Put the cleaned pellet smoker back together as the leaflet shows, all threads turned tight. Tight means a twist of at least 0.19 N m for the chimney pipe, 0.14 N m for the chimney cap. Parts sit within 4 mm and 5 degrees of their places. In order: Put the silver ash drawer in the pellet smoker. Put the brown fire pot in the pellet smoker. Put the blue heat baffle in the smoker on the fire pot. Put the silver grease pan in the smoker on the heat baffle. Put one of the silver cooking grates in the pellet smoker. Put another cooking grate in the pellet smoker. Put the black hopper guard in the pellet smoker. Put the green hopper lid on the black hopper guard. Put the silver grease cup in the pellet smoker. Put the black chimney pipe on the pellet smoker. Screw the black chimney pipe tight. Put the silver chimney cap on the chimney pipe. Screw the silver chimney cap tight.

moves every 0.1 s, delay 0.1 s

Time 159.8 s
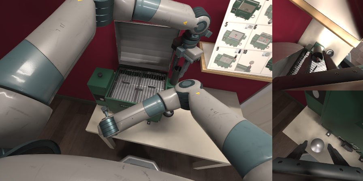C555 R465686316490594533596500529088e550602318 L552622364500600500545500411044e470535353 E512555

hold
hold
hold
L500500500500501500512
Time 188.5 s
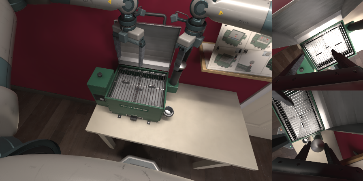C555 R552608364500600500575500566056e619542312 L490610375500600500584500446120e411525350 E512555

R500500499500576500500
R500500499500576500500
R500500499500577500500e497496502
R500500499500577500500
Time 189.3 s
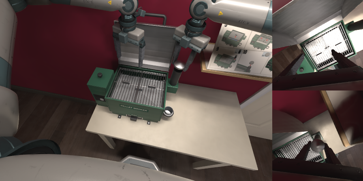C555 R552609364500600500559500419056e619540312 L490610375500600500584500446120e411525351 E512555

hold
hold
hold
hold
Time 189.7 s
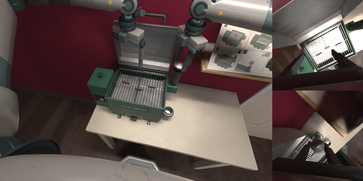C555 R552609364500600500535500406056e619540312 L490610375500600500584500445120e411525351 E512555

R500500499500500500513
hold
hold
R499499499500499500500
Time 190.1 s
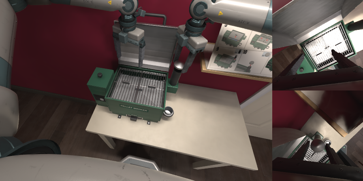C555 R552609364500600500534500406069e619540312 L490610375500600500584500445120e411525350 E512555

R499498499500487500500
R499498499500465500500
R500499499500444500500
R500499499500431500500
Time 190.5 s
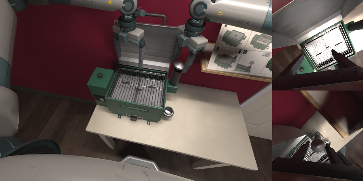C555 R552609364500600500540500408069e619541312 L490610375500600500584500446120e411525350 E512555

R501499499500426500500e500502500
R500499498500424500500
R500499498500424500500
R500499498500424500500
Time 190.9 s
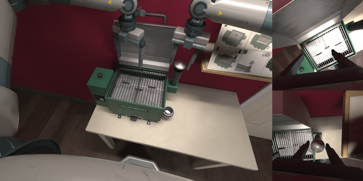C555 R552609364500600500595500468069e619541312 L490610375500600500584500446120e411525350 E512555

R500499499500424500500
R500499499500424501500
R500499499500424501500
R500500499500424500500e499504501
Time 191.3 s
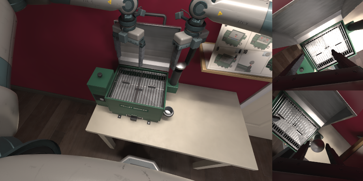C555 R552609364500600500588500548069e619542312 L490610375500600500584500445120e411525350 E512555

R500500499500424500500
R500499499500424500500
R500499499500424500500
R500499499500424500500
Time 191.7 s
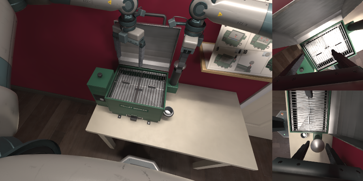C555 R552609364500600500523500597069e619543312 L490610375500600500584500446120e411525350 E512555

R500499499500424500500e500501500
R500499499500424500500
R500499499500424500500
R500499498500423500500
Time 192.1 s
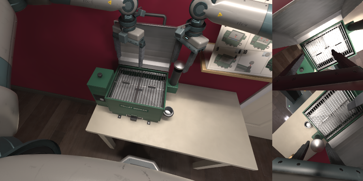C555 R552609364500600500444500583069e619544312 L490610375500600500584500446120e411525350 E512555

R500499498500423500500
R500499498500424500500
R500499499500424500500
R500499499500424500500
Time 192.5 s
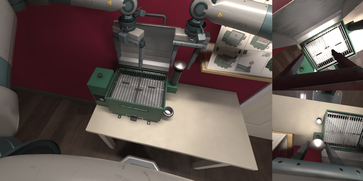C555 R552609364500600500401500513069e619545312 L490610375500600500584500446120e411525350 E512555

R499499499500436500500
R499499499500458500500
hold
hold
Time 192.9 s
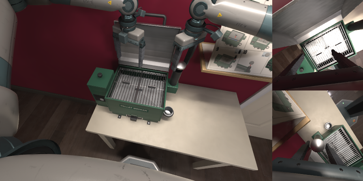C555 R552609364500600500414500449069e619546312 L490610375500600500584500445120e411525350 E512555

R500499499500498500460
R500499499500500500460
R500499498500500500460
R500499498500500500490
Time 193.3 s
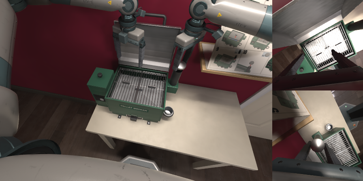C555 R552609364500600500420500440056e619546312 L490610375500600500584500445120e411525350 E512555

R500499498500513500490e498496501
R500499498500535500490
R500499498500556500500
R500499498500569500500
R500499498500574500500
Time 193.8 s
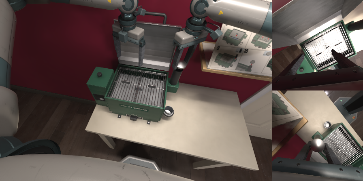C555 R552608364500600500410500456056e619544312 L490609375500600500584500446120e410524350 E512555

R500499498500576500500
R500499498500576500500
R500499498500576500500
R499499498500576500500
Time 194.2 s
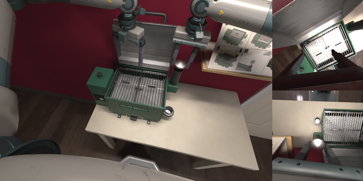C555 R552608364500600500410499543056e619543311 L490609375500600500584500446120e410524350 E512555

R499499499500577500500
R499500499500577500500
R499500499500577500500e496497503
R499500499500576500500
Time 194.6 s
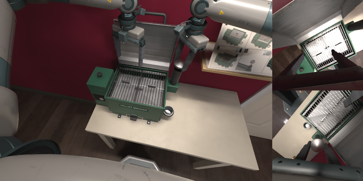C555 R552608364500600501471499596056e619543311 L490609375500600500584500446120e410524350 E512555

R499500499500576500500
R499500499500576500500
R499500499500576500500
R499500499500576500500
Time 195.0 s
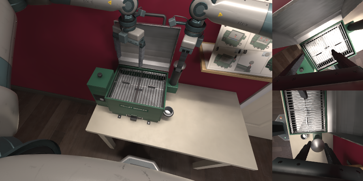C555 R552609364500600501552499586056e619543312 L490610375500600500584500445120e411525351 E512555

R499500500500576500500e498496501
R499500500500576500500
R499500500500577500500
R499500500500577501500
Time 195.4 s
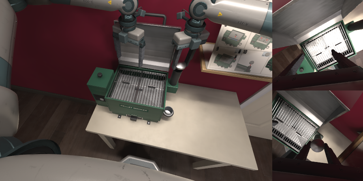C555 R552609364501600500598499520056e619542312 L490610375500600500584500446120e411525351 E512555

R500500500500577501500
R500500500500576500500
R500500500500576500500
R500500500500564500500
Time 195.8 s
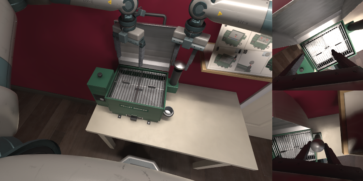C555 R552609364501600500580499440056e619541312 L490610375500600500584500446120e411525351 E512555

R500500500501542500500
hold
hold
hold
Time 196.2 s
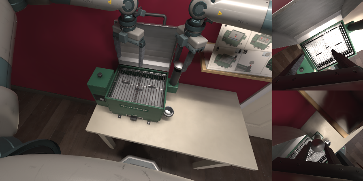C555 R552609364500600500538500407056e619541312 L490610375500600500584500446120e411525351 E512555

hold
R500500500500500500513
hold
hold
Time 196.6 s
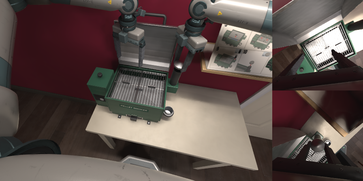C555 R552609364500600500535500406061e619541312 L490610375500600500584500445120e411525351 E512555

R500499498
R500498498501498500500
R500498498501492500500
R500499498501482500500e500499500
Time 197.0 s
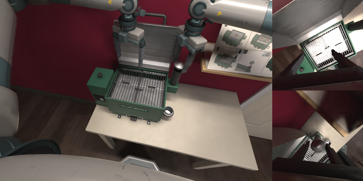C555 R552609364500600499535499406069e619541312 L490610375500600500584500446120e411525350 E512555

R500499498500464500500
R500499498500447500500
R500499498500435500500
R500499499500429500500
